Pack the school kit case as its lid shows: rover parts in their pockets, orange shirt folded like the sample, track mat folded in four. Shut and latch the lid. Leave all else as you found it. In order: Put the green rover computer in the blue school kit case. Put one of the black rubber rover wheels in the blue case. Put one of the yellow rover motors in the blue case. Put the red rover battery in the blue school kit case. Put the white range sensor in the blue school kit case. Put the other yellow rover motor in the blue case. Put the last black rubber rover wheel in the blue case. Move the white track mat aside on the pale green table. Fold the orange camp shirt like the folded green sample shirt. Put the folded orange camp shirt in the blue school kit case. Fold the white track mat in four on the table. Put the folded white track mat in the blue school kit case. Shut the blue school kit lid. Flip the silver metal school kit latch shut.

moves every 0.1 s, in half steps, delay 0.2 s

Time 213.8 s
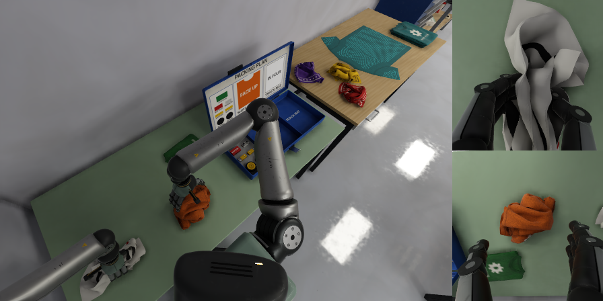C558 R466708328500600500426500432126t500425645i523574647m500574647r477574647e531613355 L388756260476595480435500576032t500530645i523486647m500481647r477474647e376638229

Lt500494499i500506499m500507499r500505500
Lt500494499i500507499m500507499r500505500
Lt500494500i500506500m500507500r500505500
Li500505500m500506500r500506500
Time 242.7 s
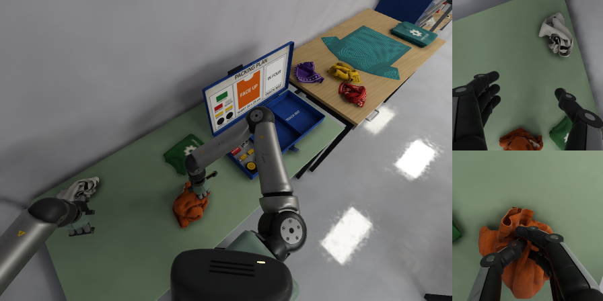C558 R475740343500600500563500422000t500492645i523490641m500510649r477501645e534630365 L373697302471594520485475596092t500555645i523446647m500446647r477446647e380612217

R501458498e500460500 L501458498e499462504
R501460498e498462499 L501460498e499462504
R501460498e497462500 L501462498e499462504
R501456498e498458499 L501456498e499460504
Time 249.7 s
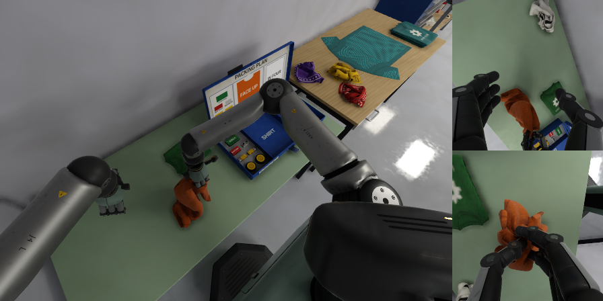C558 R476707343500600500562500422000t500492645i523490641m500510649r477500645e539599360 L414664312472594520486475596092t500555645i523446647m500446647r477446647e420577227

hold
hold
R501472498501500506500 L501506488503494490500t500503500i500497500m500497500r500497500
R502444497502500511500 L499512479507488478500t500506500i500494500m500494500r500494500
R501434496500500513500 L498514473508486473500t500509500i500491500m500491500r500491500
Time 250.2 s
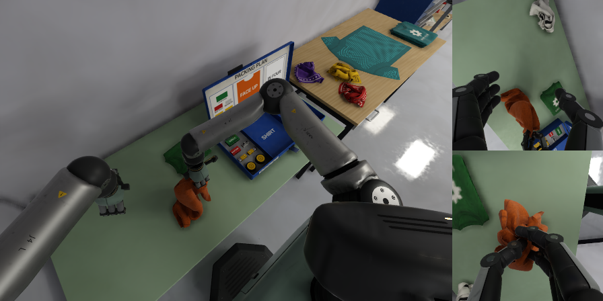C558 R476705343498600500562501422000t500492645i523490641m500510649r477500645e541598361 L414664311474594521484475595093t500556645i523445647m500445647r477445647e420578225

R501434496502500511500 L499514472507486475500t500510500i500490500m500490500r500490500
R502434497502500511500 L498516473507486475500t500509500i500492500m500492500r500492500
R502436497500500513500 L498514476507488475500
R501436498500500513500 L498514476506488472500
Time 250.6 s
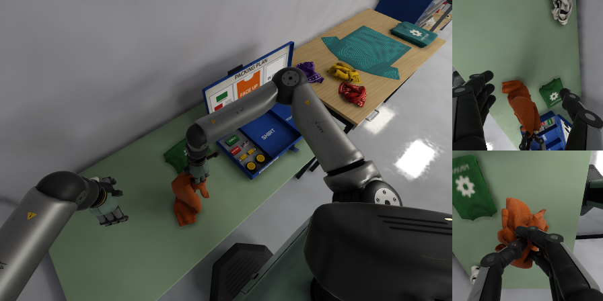C558 R475690342489599501562508422000t500492645i523490641m500510649r477500645e548590363 L413668305490597524469474591115t500566645i523434647m500434647r477434647e416585215

R501436498500500510500e529468502 L499514474508486473500
R501436498500500510500e530466500 L499516474508486473500
R502436497500500513500e533468500 L499516472507486475500
R502436497500500513500e532476501 L498516473507486475500
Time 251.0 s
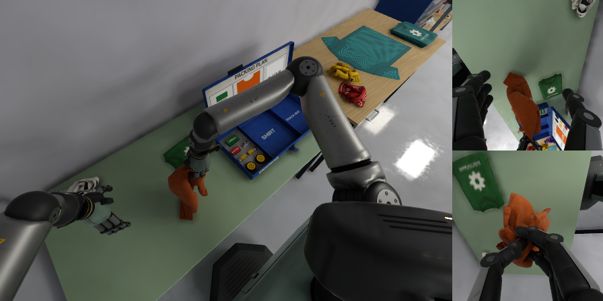C558 R475677342480598502561514422000t500492645i523490641m500510649r477499644e556583364 L413671300508596529454478586119t500569645i523432647m500432647r477432647e414592205

R502436497500500513500e530478500 L499516474507486475500
R501436498500500513500 L498516476508486473500
R501436498502498511500 L498516476508488473500
R502436497502498511500 L499516474507488475500
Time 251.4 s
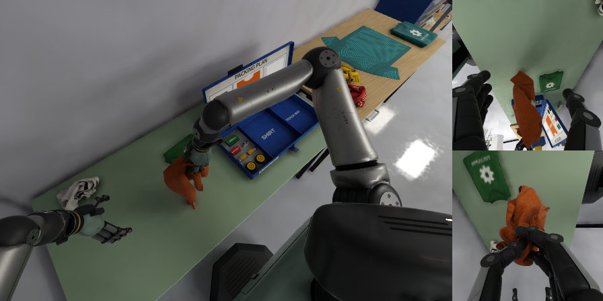C558 R474662341471596502559520422000t500492645i523490641m500510649r477499644e564577364 L412675294523591535441484580120t500569645i523432647m500432647r477432647e413598196

R502442497502500511500 L501514476505488476500
R504464498 L501506486504492485500
hold
R502498501499500502500
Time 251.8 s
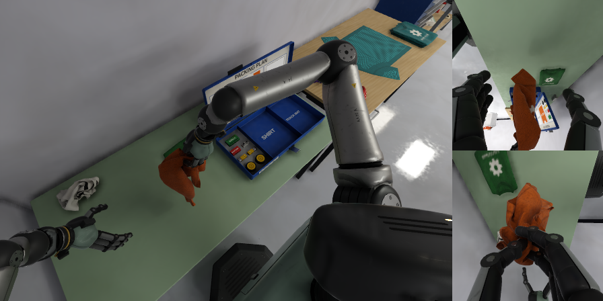C558 R474651341464593503558525423000t500492645i523490641m500510649r477499644e569573363 L411678290534585541433492574120t500569645i523432647m500432647r477432647e414603190

hold
hold
hold
R507496498
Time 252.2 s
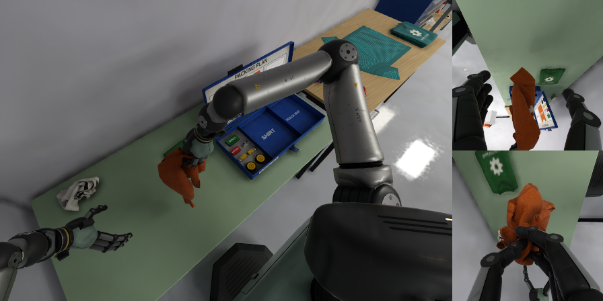C558 R474651341464593503558525423000t500492645i523490641m500510649r477499644e569574364 L411678290535585541433492574120t500569645i523432647m500432647r477432647e414603190

hold
hold
hold
hold
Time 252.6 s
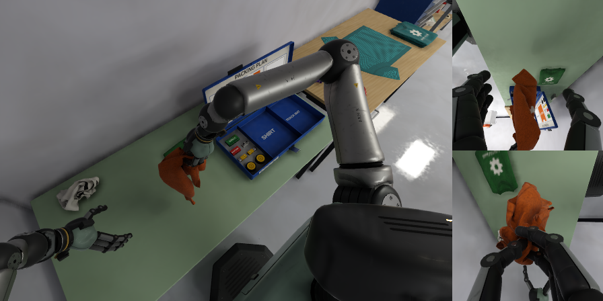C558 R474651341464593503558525423000t500492645i523490641m500510649r477499644e570574364 L411678290534585541433492574120t500569645i523432647m500432647r477432647e414603190

hold
hold
hold
hold
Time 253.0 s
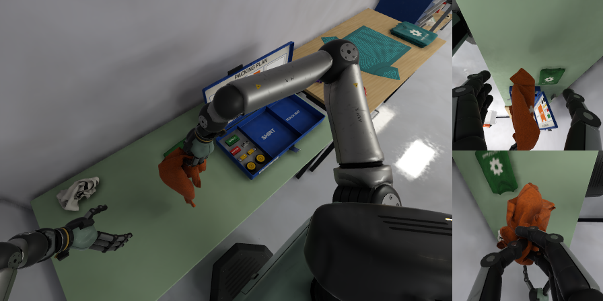C558 R474651341464593503558525423000t500492645i523490641m500510649r477499644e570574364 L411678290534585541433492574120t500569645i523432647m500432647r477432647e414603190

hold
hold
hold
hold
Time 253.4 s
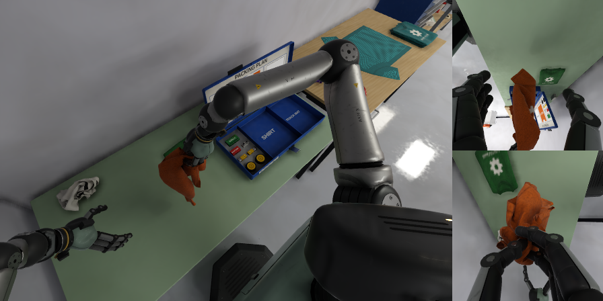C558 R474651341464593503558525423000t500492645i523490641m500510649r477499644e570574364 L411678290534585541433492574120t500569645i523432647m500432647r477432647e414603190

hold
hold
R506496499504490501500 L512512507502500497500t500499500m500501500
R506492499508478499500 L522526514504500491500t500495500i500504500m500504500r500504500
R503490500508474499500 L527532518504502491500t500492500i500507500m500508500r500507500
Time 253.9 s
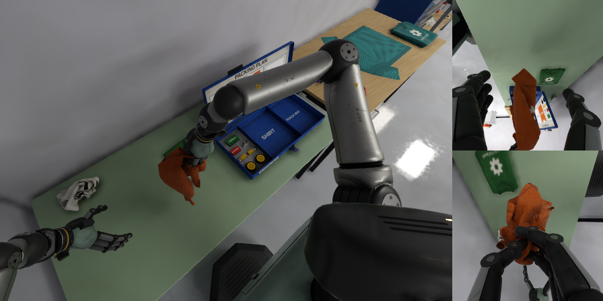C558 R474651341464593503559525423000t500492645i523490641m500510649r477499644e570573364 L411678290535584541433492574120t500569645i523432647m500432647r477432647e414604190

R502490501510474500500 L524532518504502491500t500490500i500510500m500510500r500509500
R504490501510476500500 L524530518506500489500t500491500i500510500m500504500r500509500
R504490498510476500500 L525530517506500489500i500504500m500505500r500503500
R504492498510474500500e500488493 L525530517504502491500i500503500m500504500r500504500
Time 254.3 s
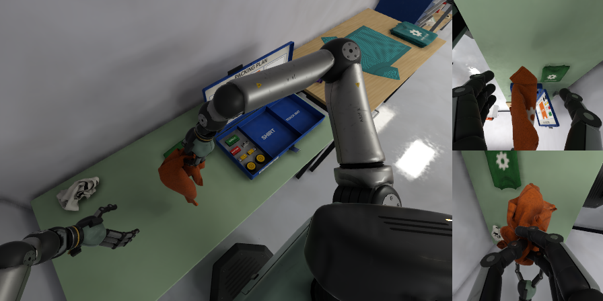C558 R474649341464593503573530438000t500492645i523490641m500510650r477499644e570572363 L416686294542580543433494574101t500560646i523441647m500441647r477441647e413608193

R504492501510474500500 L525532517504502491500t500501499
R504490501510476500500 L527532518504500491500t500500499
R503490500508476499500 L527530518504500491500t500501500m500501500r500500499e493514520
R503492500508474499500 L524530518506500492500t500492501i500505500m500505500r500504500
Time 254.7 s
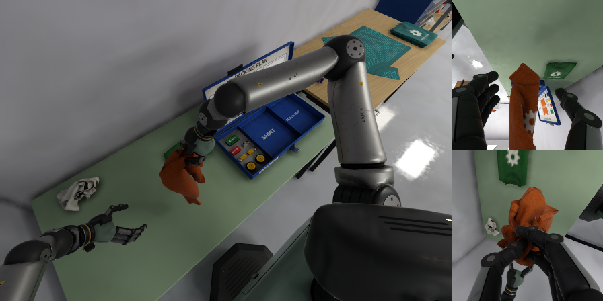C558 R474647341464593503583534456000t500493644i523490641m500510650r477499644e571569361 L422693298548575545434497575094t500557645i523445647m500445647r477445647e412612196

R503492500510474500500 L522530517506500492500t500499500i500499500m500501500r500499500
R503490500510474500500 L525532517506502489500t500493500i500503500m500503500r500503500
R506490499510476500500 L524528515504502491500t500502499i500499500m500498500r500499500
R504490501510476500500 L516516509504500495500
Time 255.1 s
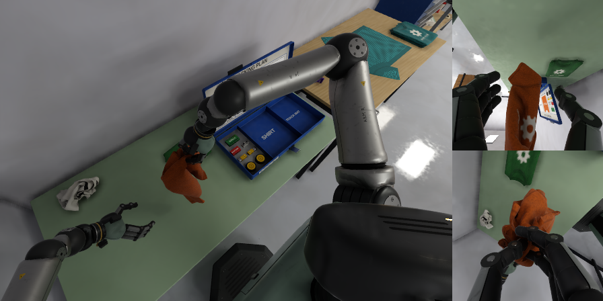C558 R474646341464593503590535476000t500493644i523490641m500510650r477499644e571568360 L427700302554570548434499575089t500554646i523447647m500448647r477446647e411616200

R503492500508474499500
R504492498508474499500t500519489
R504490498509474502500
R503490500509474502500
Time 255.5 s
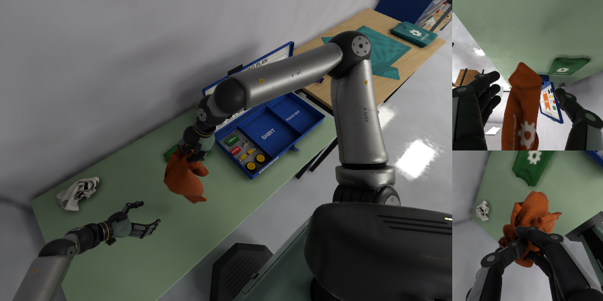C558 R474644341464593503593536496000t500493644i523490641m500510650r477499644e571567360 L429704304556567549434500575092t500556645i523447647m500446647r477446647e411618201

R504490501510476500500
R504490501510476500500
R503490500510474500500e499488492
R503490500510474500500 L503498500
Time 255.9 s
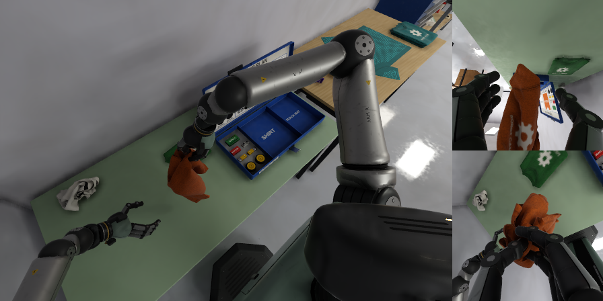C558 R474642341464593503592535517000t500493644i523490641m500510650r477498644e572565359 L429704304556567549434500575092t500556645i523447647m500446647r477446647e411618201

R504490498508474499500
R504492498508476499500
R504492501510476500500
R504490501510474500500
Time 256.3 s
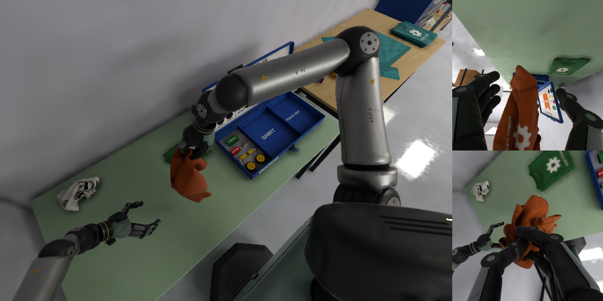C558 R474641341464593502587533537000t500493644i523490641m500510650r477498644e572563357 L429704304556567549434500575092t500556645i523447647m500446647r477446647e411618201

R503490500510474500500
R503490500510476500500
R503492500508478499500
R504494501504486501500
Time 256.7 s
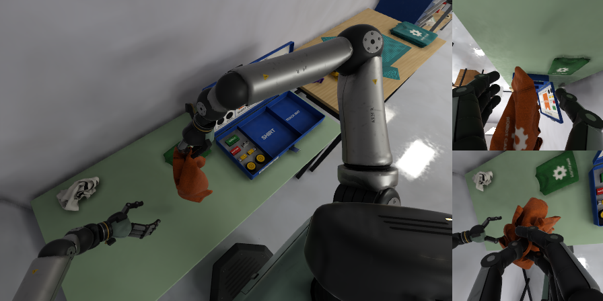C558 R474639341464593503578528556000t500493644i523490641m500510650r477498644e573561356 L429704304556567549434500575092t500556645i523447647m500446647r477446647e411618201

R504498501502494501500
hold
hold
hold
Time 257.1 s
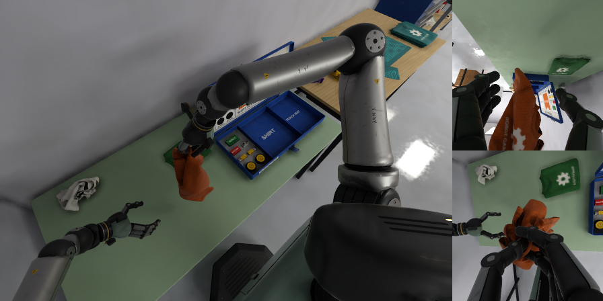C558 R474638341464593503573526563000t500494644i523490641m500510650r477498644e573561356 L429704304556567549434500575092t500556645i523447647m500446647r477446647e411618201

hold
L503498500
hold
hold
hold
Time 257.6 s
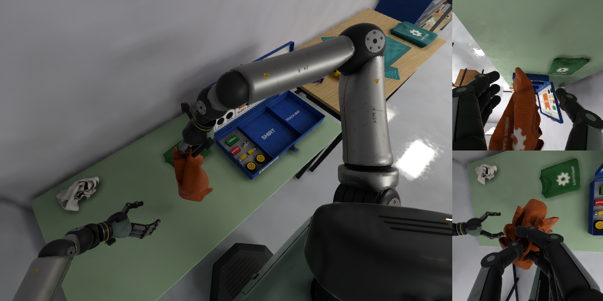C558 R474639341464593503573526563000t500494644i523490641m500510650r477498644e573561356 L429704304556567549434500575092t500556645i523447647m500446647r477446647e411618201

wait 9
L504498511502504501500t500496500i500502500m500502500r500502500
L506500525503508500500t500494500i500504500m500505500r500504500
L507500530506510499500r500504500
L507500530506510499500i500504500m500504500r500505500
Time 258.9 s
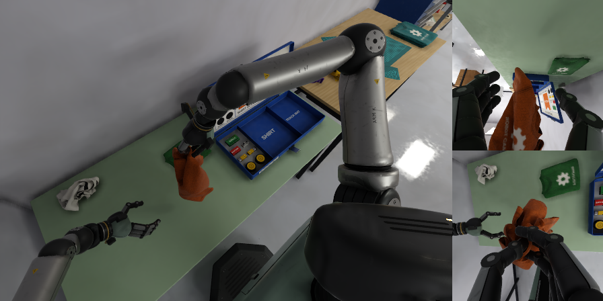C558 R474638341464593503573526563000t500494644i523490641m500510650r477498644e573561356 L429704306557566548436499577090t500554645i523447647m500447647r477447647e411618205

L508500529506510499500r500503500
L507500528504510501500t500501500i500500499m500501500r500501500
L507500528504508501500t500493500i500504500m500505500r500504500
L508500529506508499500t500499500i500501500m500501500r500501500
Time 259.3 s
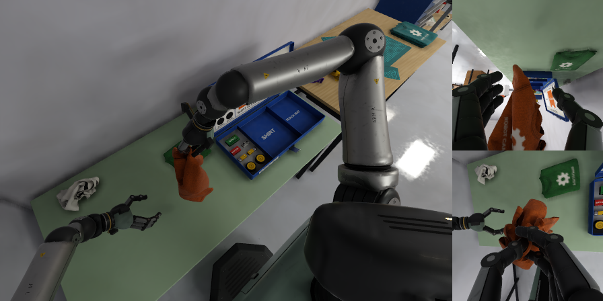C558 R474639341464593503573526563000t500494644i523490641m500510650r477498644e573561356 L430704312561564546442497581082t500551645i523452647m500451647r477452647e410619213

L507500528506510499500t500495500i500503500m500503500r500503500
L505500529504510501500t500501500i500499500m500499500r500499500
L505500529504510501500
L508500526504508501500
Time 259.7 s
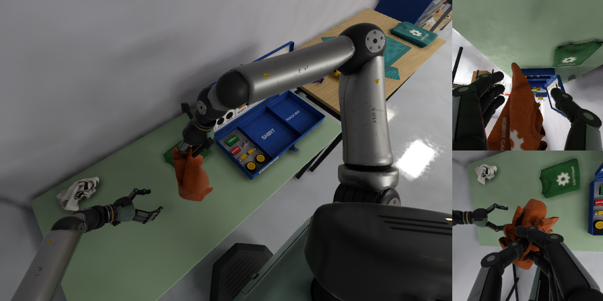C558 R474639341464593503573526563000t500494644i523490641m500510650r477498644e573561356 L431705319565562544448494585076t500548645i523454647m500454647r477454647e411620221

L505498516503504500500m500499500
hold
hold
hold
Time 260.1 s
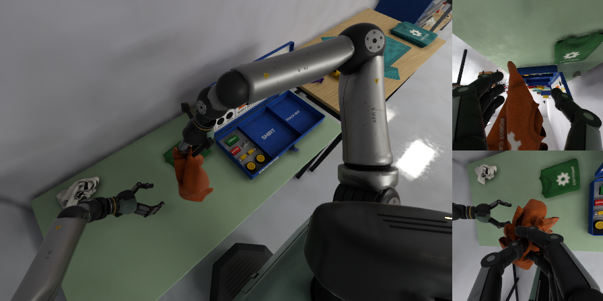C558 R474639341464593503573526563000t500494644i523490641m500510650r477498644e573561356 L432705324567561542452492588078t500549645i523453647m500453647r477453647e412621226

hold
R503498500
hold
hold
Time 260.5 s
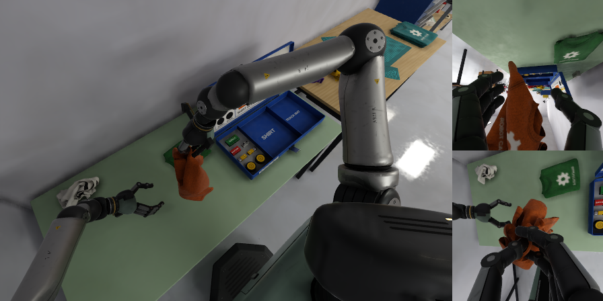C558 R474638341464593503573527563000t500494644i523490641m500510650r477498644e573561356 L432705323567561542452492587078t500549645i523453647m500453647r477453647e412621226

hold
L504498498
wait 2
R502498504500490500500 L504498498t500499500i500501500m500501500r500501500
R500498507500480500500 L506498495500498500500i500501500r500500499
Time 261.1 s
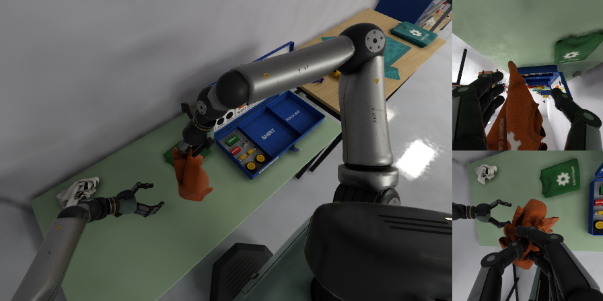C558 R474638341464593503573526563000t500494644i523490641m500510650r477498644e573561356 L432705323567561542452492587078t500549645i523453647m500453647r477453647e412621226

R498498509500476500500 L508498496500496500500t500494500i500503500m500503500r500503500
R500498507500476500500 L508500496t500499500i500501500m500501500r500501500
R500498507499478502500e499502502 L508500493500498500500t500498500i500501500m500501500r500502500
R498498509499476502500 L508498493500496500500t500491500i500505500m500505500r500506500
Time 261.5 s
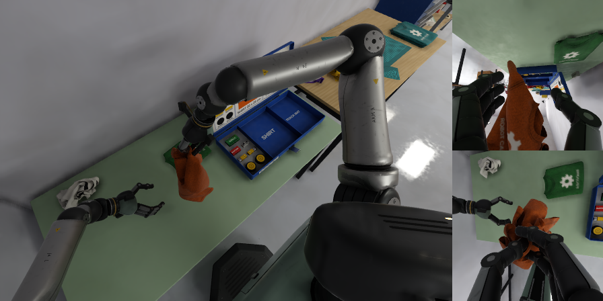C558 R473638343464593498563526573000t500494644i523490641m500510650r477498644e574562357 L433705323566561544451492587074t500546645i523454647m500454647r477454646e411621224

R498498509500476500500 L506498495499496502500t500499500i500501500m500501500r500501500
R500500507500476500500 L506498495499496502500t500502500
R498498509500478500500 L508498496500496500500i500499500
R498498509500478500500 L508500496
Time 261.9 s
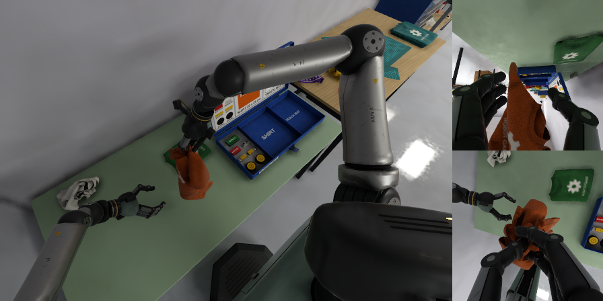C558 R473638345465593491549526583000t500494644i523490641m500510650r477498644e574562357 L434705322565561545449492585068t500543645i523456647m500457647r477457646e411621221

R498498509500476500500 L506500495500496500500
R498498509500476500500 L506498495
R500498507499478502500 L508498493500496500500
R500498507499478502500 L509498494
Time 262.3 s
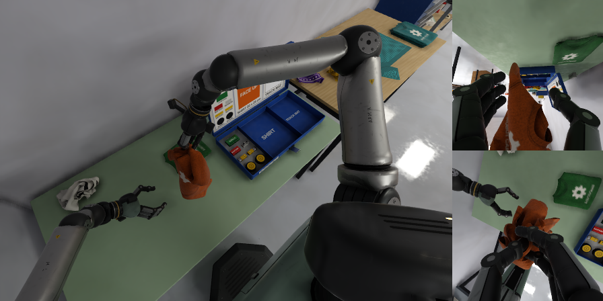C558 R472639347467593485533526591000t500494644i523490641m500510650r477498644e572563357 L435705321564561547446492584072t500546645i523456647m500456647r477456646e411622219

R498498509500476500500 L508498496500496500500
R498498509500476500500 L508498496
R498498509500478500500 L506500495500496500500
R498498509500478500500 L506500495
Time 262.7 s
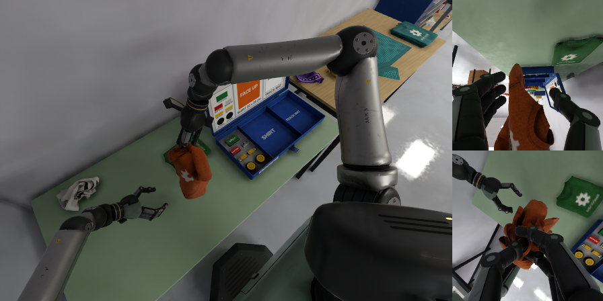C558 R471638349470593479516526595000t500494644i523490641m500510650r477498644e570563357 L436705320563561548444493582072t500546645i523456647m500456647r477456646e411622216

R497498508500476500500 L506498495500496500500
R498498509500476500500 L508498496
R498498509500476500500 L508500493499496502500
R498498509500478500500 L506498495
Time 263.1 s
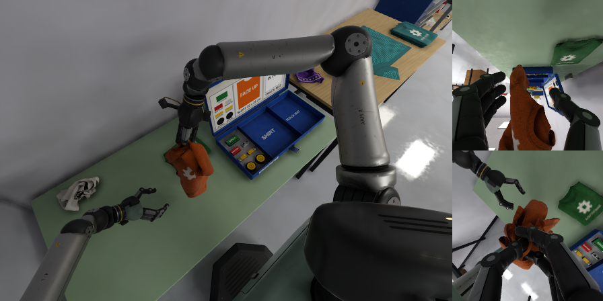C558 R469639351475593474499526596000t500494644i523490641m500510650r477498644e565562355 L437705319561561550441493581072t500546645i523456647m500456647r477456646e411623214

R500498507499478502500 L508498496500496500500
R500498507499478502500 L508498496
R502498504500486500500
hold
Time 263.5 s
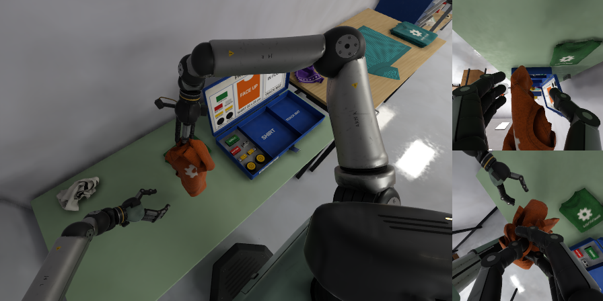C558 R469638353479593470482527595000t500494644i523490641m500511650r477498644e561561353 L438706318560562551439493579072t500546645i523456647m500456647r477456646e411623212

hold
hold
hold
R503498500
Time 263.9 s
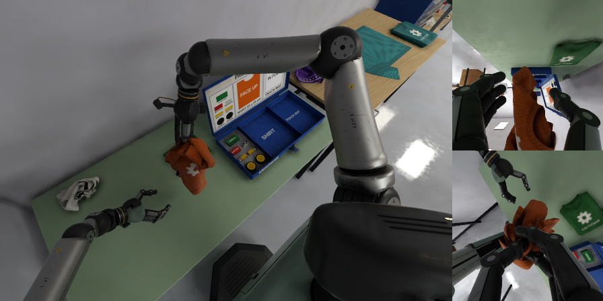C558 R468638353481593469479526594000t500494644i523490641m500511650r477498644e560561352 L438706318560561552439493579072t500546645i523456647m500456647r477456646e411623212

hold
hold
hold
hold
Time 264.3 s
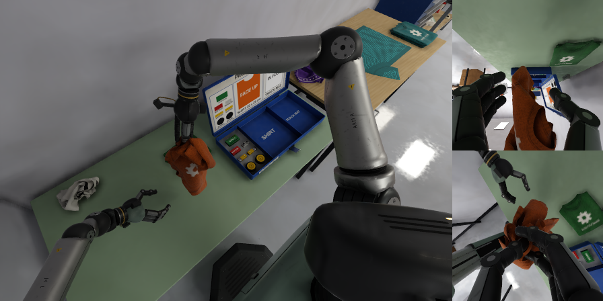C558 R468638353481593469479526594000t500494644i523490641m500511650r477498644e560561352 L438706318560561551439493579072t500546645i523456647m500456647r477456646e411623212

hold
hold
hold
hold
